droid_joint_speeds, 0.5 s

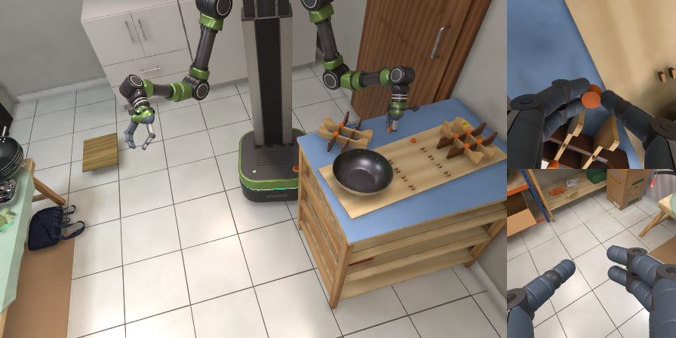R joints 42 26 102 60 -94 65, 645 -525 267, 79 -20 -57, -25 -97 0, 32, tips 0 -25 146, 12 24 147, -12 24 147. L joints 41 16 106 28 -96 138, 477 508 106, -5 1 -100, 98 -18 -5, 11, tips 0 17 145, 12 -10 147, -12 -13 146. Torso joints 572. Base. Camera 1598 -10 1206, -65 -6 -76, 1 100 -8

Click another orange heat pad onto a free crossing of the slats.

[0.00, 0.00, 0.00, 0.00, 0.00, 0.00, 0.75, 0.000, 0.000, 0.000, 0.000, 0.000, 0.000, 0.000, 0.000, 0.000, -0.46, -0.34, 0.43, -0.25, 0.10, 0.44, 1.00, 0.000, 0.000, 0.000, 0.000, 0.000, 0.000, 0.000, 0.000, 0.000, 0.000, 0.000, 0.000, 0.000]
